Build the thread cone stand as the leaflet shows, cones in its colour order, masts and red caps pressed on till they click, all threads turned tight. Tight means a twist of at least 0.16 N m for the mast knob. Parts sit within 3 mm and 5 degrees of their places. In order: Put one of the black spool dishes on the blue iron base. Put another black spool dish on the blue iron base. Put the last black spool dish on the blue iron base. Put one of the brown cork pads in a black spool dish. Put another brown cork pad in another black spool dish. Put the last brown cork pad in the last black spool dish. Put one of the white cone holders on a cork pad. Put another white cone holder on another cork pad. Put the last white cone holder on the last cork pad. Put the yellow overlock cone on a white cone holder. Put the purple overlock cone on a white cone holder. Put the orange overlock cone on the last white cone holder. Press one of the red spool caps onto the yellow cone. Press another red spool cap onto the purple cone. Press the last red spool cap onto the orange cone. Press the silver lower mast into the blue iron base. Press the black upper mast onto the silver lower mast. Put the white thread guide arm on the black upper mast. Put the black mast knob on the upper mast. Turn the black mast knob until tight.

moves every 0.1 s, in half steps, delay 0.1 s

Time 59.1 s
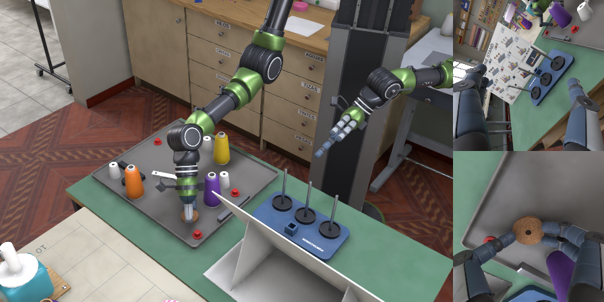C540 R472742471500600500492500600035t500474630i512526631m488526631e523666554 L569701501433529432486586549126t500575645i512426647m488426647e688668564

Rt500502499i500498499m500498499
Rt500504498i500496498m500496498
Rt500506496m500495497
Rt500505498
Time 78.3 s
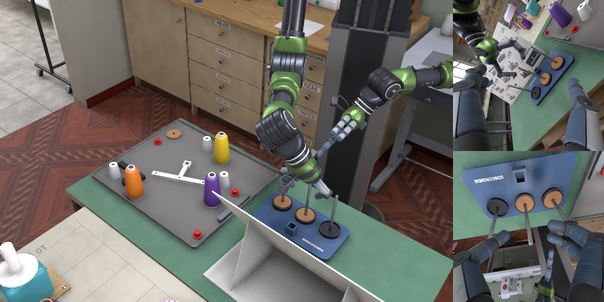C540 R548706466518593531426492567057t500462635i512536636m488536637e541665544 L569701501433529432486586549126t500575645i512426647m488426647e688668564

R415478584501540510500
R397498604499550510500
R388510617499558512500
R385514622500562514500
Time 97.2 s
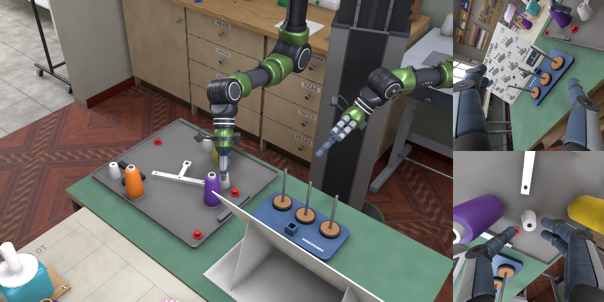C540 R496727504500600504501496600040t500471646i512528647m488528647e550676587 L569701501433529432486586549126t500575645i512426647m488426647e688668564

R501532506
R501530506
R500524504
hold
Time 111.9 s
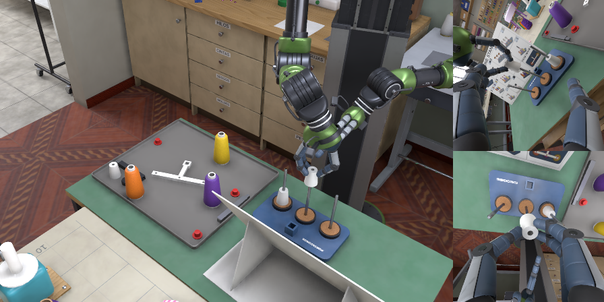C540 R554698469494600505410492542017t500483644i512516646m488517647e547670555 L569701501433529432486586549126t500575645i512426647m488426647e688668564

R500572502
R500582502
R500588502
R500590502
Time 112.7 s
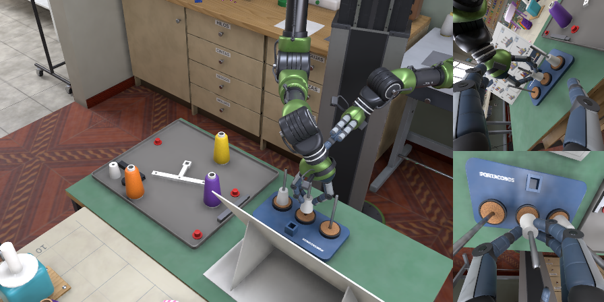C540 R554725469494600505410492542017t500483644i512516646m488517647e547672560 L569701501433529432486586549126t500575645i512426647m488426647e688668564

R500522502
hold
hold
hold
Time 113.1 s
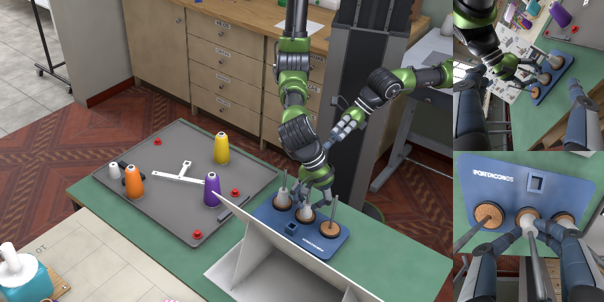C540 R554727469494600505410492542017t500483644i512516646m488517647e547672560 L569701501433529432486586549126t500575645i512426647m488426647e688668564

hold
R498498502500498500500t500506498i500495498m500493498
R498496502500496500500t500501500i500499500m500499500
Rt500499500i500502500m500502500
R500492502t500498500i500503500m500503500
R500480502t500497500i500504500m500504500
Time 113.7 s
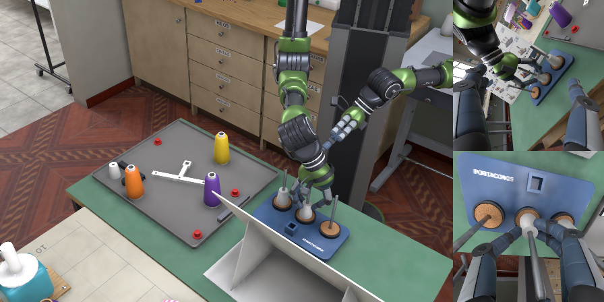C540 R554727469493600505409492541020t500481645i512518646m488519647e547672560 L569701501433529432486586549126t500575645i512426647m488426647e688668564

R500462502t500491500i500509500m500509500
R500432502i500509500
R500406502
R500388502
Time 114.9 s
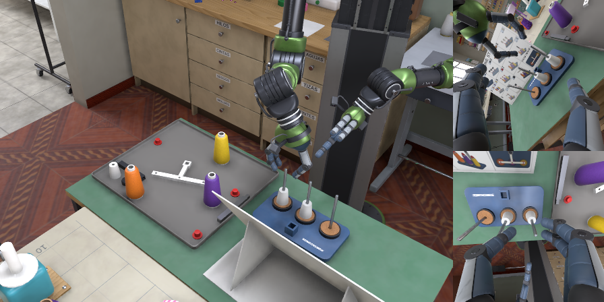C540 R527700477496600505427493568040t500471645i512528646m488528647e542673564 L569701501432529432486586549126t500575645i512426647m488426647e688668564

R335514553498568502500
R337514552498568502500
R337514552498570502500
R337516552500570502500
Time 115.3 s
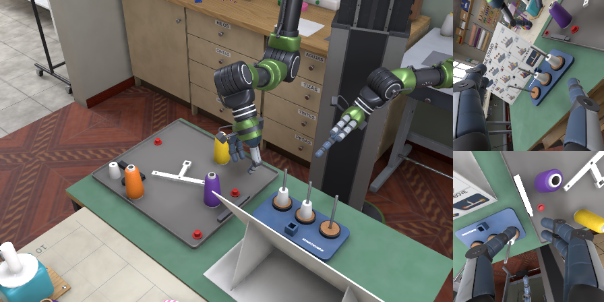C540 R500703486498600506458494591040t500471646i512528646m488528647e537673568 L569701501433529432486586549126t500575645i512426647m488426647e688668564

R335516553500572502500
R335514551498572502500
R335514551498572504500
R335514551498572504500
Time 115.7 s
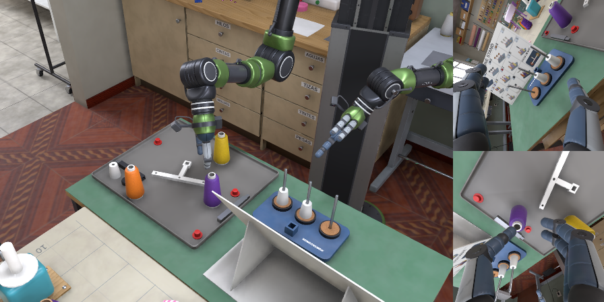C540 R473705494501600506498494600040t500471646i512528646m488528647e531672568 L569701501433529432486586549126t500575645i512426647m488426647e688668564

R335514553498572504500
R335514553498570502500
R335514553498568502500
R335512551498566502500
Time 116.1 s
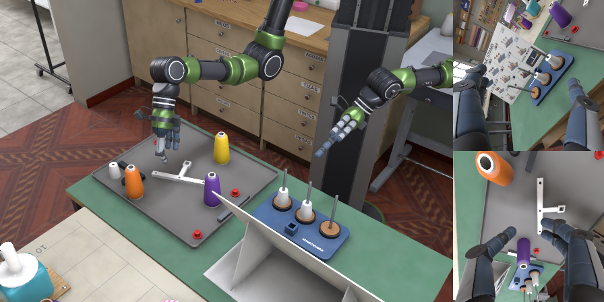C540 R450708502502600505532495594040t500471646i512528646m488528647e520669566 L568701501433529432486586549126t500575645i512426647m488426647e688668564

R337514551498564502500
R343518550500560504500
R352528547500554504500
R385554535500542504500
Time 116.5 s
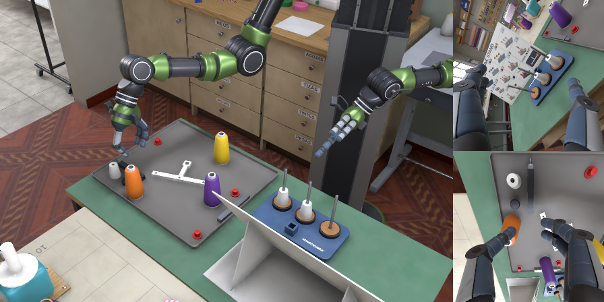C540 R423711510504600503564495577040t500471646i512528646m488528647e506662564 L568701501433529432487586549126t500575645i512426647m488426647e688668564

R422578525498528502500
R461584512
R485568506500506504500
R498540500500502504500
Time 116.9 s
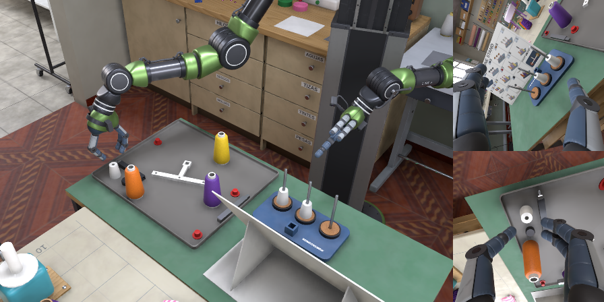C540 R410722515504600502575495566040t500471646i512528646m488528647e498657562 L568701501433529432487586549126t500575645i512426647m488426647e688668564

hold
hold
hold
hold
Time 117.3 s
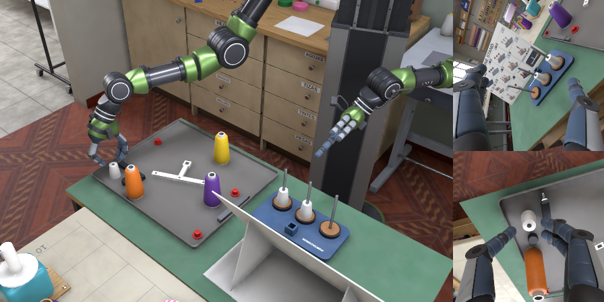C540 R410726515503600503575496565040t500471646i512528646m488528647e499657562 L568701501433529432486586549126t500575645i512426647m488426647e688668564

R502506500
R504512500
R504524500
R504530500
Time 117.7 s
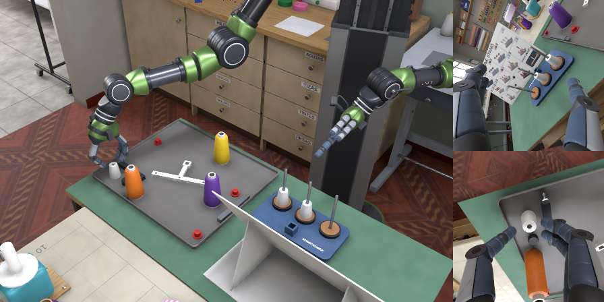C540 R410728514503600503575496566040t500471646i512528646m488528647e498657562 L568701501433529432486586549126t500575645i512426647m488426647e688668564

R502528502
R502522502
hold
hold
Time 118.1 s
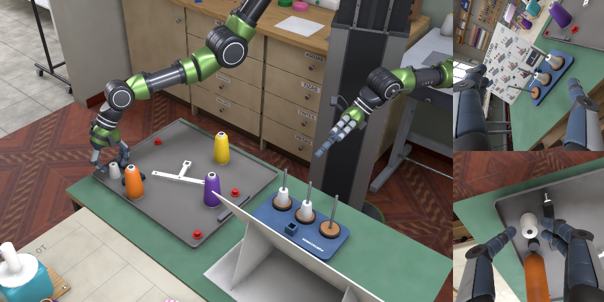C540 R410733514503600503575496566040t500471646i512528646m488528647e497656562 L568701501433529432486586549126t500575645i512426647m488426647e688668564

hold
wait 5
R504496502500498500500t500509500i500492501m500491500
R504496502500496500500t500513500i500488501m500487500
Rt500513500i500488500m500487500
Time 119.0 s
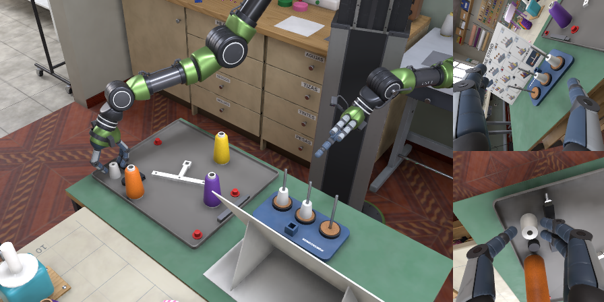C540 R410733514503600503575496566027t500478646i512523647m488522647e498657562 L568701501433529432486586549126t500575645i512426647m488426647e688668564

Rt500503499i500497499m500497499
R502498500500498500500t500507497i500494498m500494498
Rt500514494i500490496m500490496
Rt500517493i500487495m500487495
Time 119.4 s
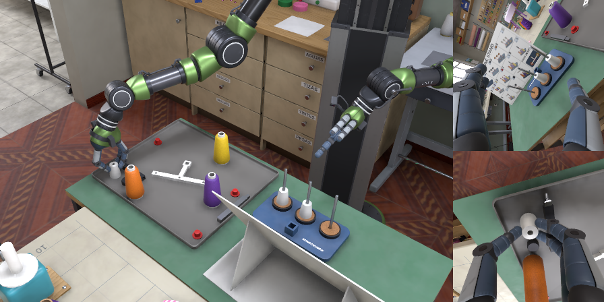C540 R410733514503600503574496567018t500483645i512518647m488517647e497656562 L568701501433529432486586549126t500575645i512426647m488426647e688668564

R502496502t500515494
R502484502m500487495
R502470502
R502446502
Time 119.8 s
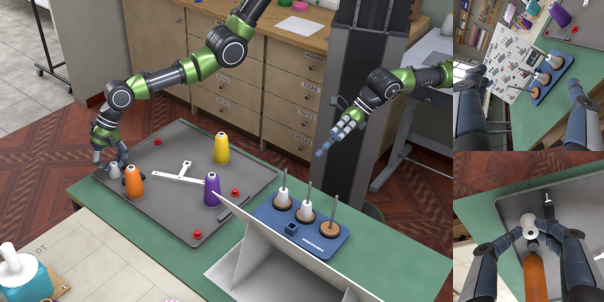C540 R410731514503600503574496567017t500484645i512518646m488517646e498657562 L568701501433529432486586549126t500575645i512426647m488426647e688668564

R502424502
R504410502
R510406499500498500500
R531416490500490500500
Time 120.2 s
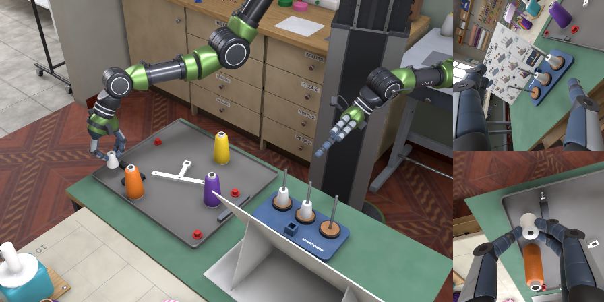C540 R411717514503600502574496568017t500484645i512518646m488517646e500658563 L568701501433529432486586549126t500575645i512426647m488426647e688668564

R560428481500480500500
R599446467500468500500
R632462457500456498500
R651472449500448498500
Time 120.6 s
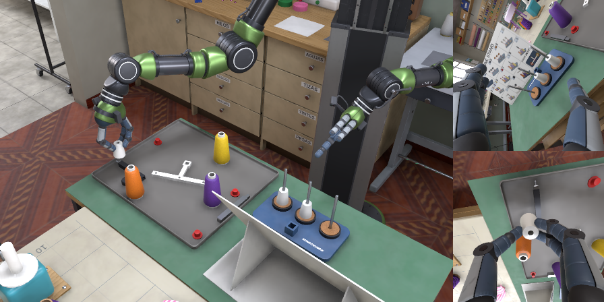C540 R423709510502600503563497578017t500484645i512518646m488517646e508663564 L568701501433529432486586549126t500575645i512426647m488426647e688668564

R661476446500442498500
R661476444500440500500
R663478444500436500500
R663478446500436498500
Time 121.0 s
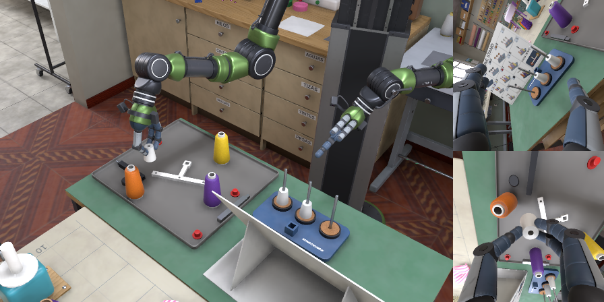C540 R452704499500600503530497595017t500484645i512518646m488517646e521669566 L568701501433529432486586549126t500575645i512426647m488426647e688668564

R663478446500434498500
R661478446500432498500
R661478444500432498500
R661478444500430498500
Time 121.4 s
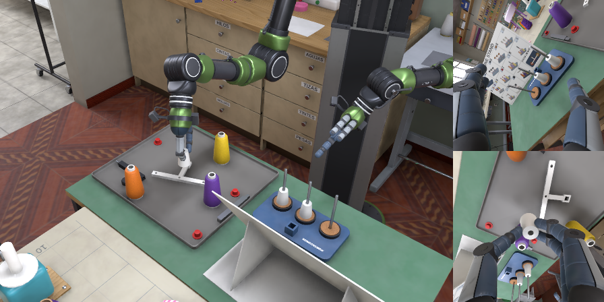C540 R475701491499600504497496600017t500484645i512518646m488517646e531672567 L568701501433529432486586549126t500575645i512426647m488426647e688668564

R663478444500430498500
R663478446500430498500
R663478446500430498500
R661478446502432498500
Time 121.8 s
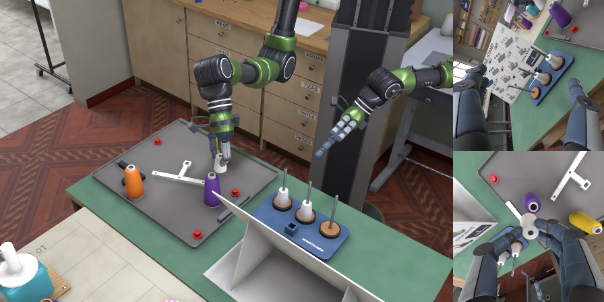C540 R504697481497600503455496589017t500484645i512518646m488517646e536673565 L569701501433529432486586549126t500575645i512426647m488426647e688668564

R661476444500432498500
R661476444500434498500
R661476444500434498500
R663478444500436498500
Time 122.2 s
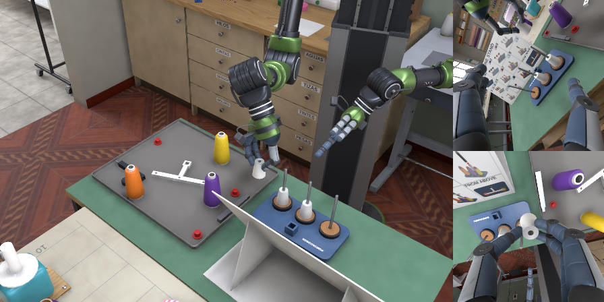C540 R530694471496600503425495566017t500484645i512518646m488517646e540671559 L569701501433529432486586549126t500575645i512426647m488426647e688668564

R663478444500438498500
R663478446500440498500
R659480448500442498500
R642490454500450498500
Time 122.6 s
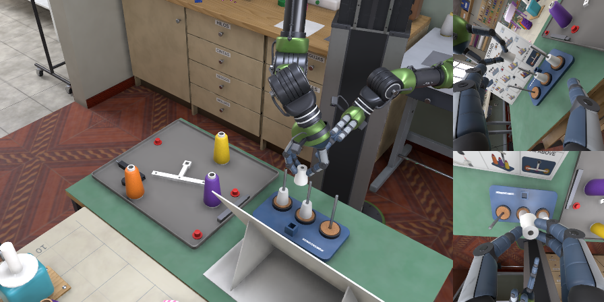C540 R556691462495600501407495537017t500484645i512518646m488517646e546668548 L569701501433529432486586549126t500575645i512426647m488426647e688668564

R620506460500460498500
R580518475500474498500
R545524487500486498500
R516518496
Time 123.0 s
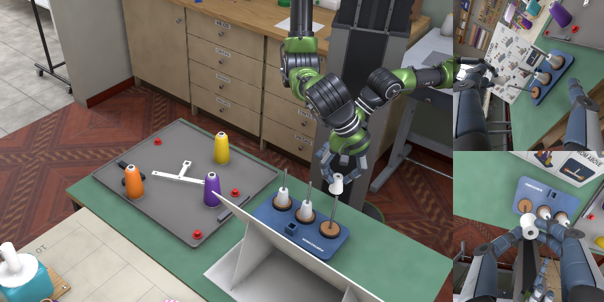C540 R569693457496600501403495523017t500484645i512518646m488517646e551665542 L569701501433528432486586549126t500575645i512426647m488426647e688668564

hold
hold
hold
hold
hold
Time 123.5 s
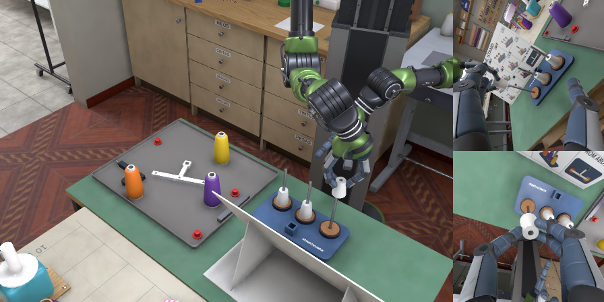C540 R569694457496600501403496523017t500484645i512518646m488517646e551665542 L569701501433529432486586549126t500575645i512426647m488426647e688668564

hold
R498500504
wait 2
R498498502
hold
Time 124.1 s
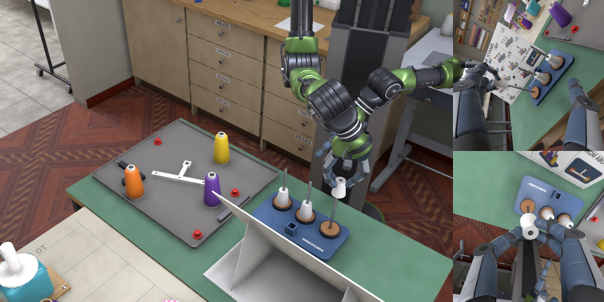C540 R569694457496600501403496523017t500484645i512518646m488517646e551665542 L569701501433529432486586549126t500575645i512426647m488426647e688668564

hold
R498502502500498502500
R498506502502498504500
R500514502505500506500
R500524502
R500538504
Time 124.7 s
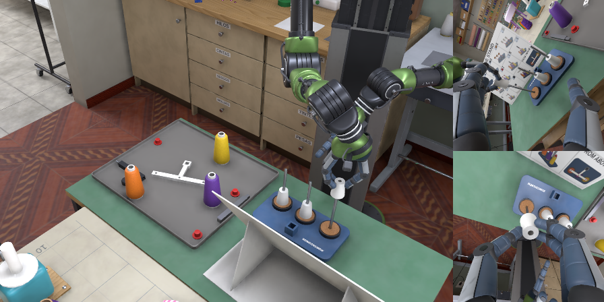C540 R569696457494600503403493522017t500484645i512518646m488517646e551665542 L569701501433529432486586549126t500575645i512426647m488426647e688668564

R498554504
R498570504
R498582502
R500590502
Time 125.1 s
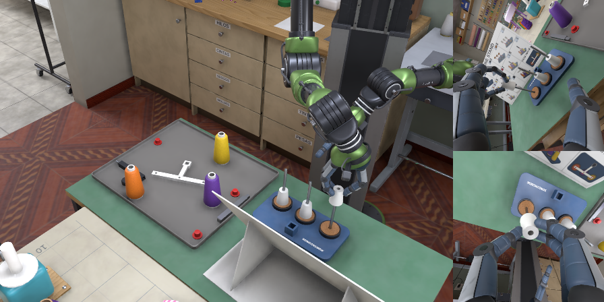C540 R569705457494600503403493523017t500484645i512518646m488517646e551666544 L569701501433529432486586549126t500575645i512426647m488426647e688668564

R500592502
R500590502
R498582502
R498562502
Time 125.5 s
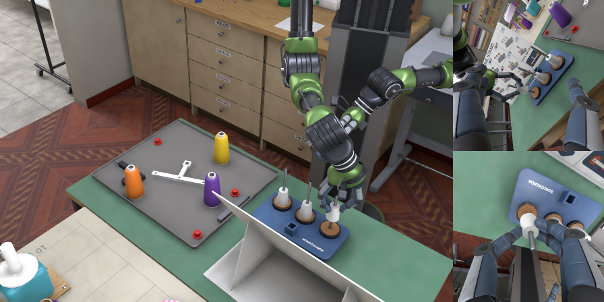C540 R569722457494600504403493523016t500484645i512518646m488517646e551666545 L569701501433529432486586549126t500575645i512426647m488426647e688668564

R498540502
R500520502
hold
hold
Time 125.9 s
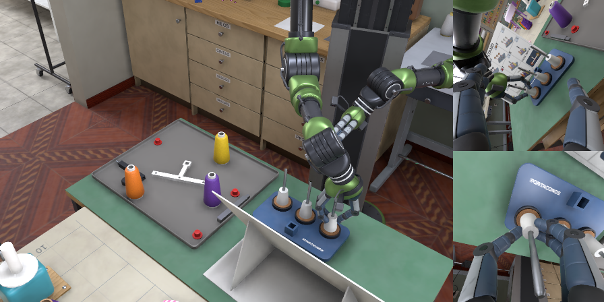C540 R569727457494600503403493523016t500484645i512518646m488517646e551666545 L569701501433528432486586549126t500575645i512426647m488426647e688668564

hold
hold
R498498502500496500500t500507498i500494499m500493498
Rt500499500i500499500m500499500
R498496502500496500500t500499500i500501500m500502500
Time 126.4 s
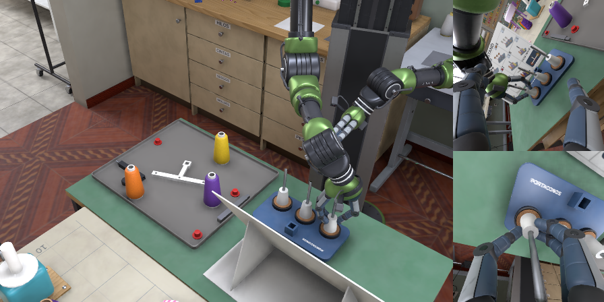C540 R569727457494600503403493521018t500483645i512518647m488517647e551666545 L569701501433528432486586549126t500575645i512426647m488426647e688668564

R500494502t500498500i500503500m500503500
R500482502t500497500i500504500m500504500
R500464502t500492500i500508500m500508500
R500436502t500484500i500515500m500515500
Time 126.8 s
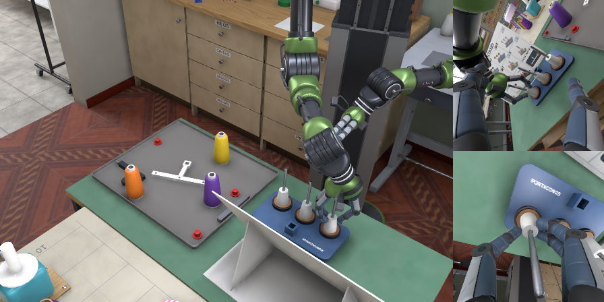C540 R569725457494600503402493520027t500478645i512522647m488522647e551666545 L569701501433529432486586549126t500575645i512426647m488426647e688668564

R500412502
R500394502
R496390504t500496500i500503500
R486400516500504500500
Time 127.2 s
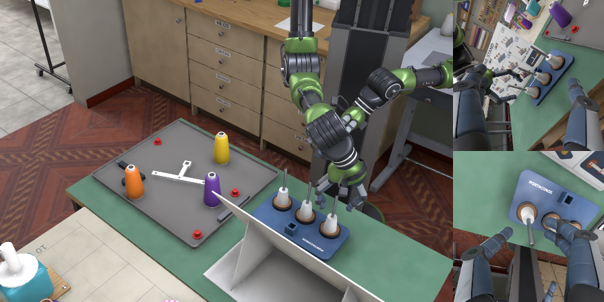C540 R569707457494600503402493521053t500465645i512535647m488535647e551666545 L569701501433528432486586549126t500575645i512426647m488426647e688668564

R467418532500510500500
R440448561500520500500
R415474586500530500500
R397494606500538500500
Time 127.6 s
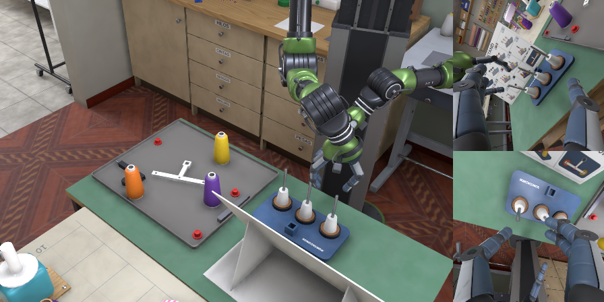C540 R559699467494600503405494532054t500464645i512535647m488535647e549669551 L569701501432528432486586550126t500575645i512426647m488426647e688668564

R388504613500540500500
R384506616500542500500
R384508616500542500500
R384508616498542500500
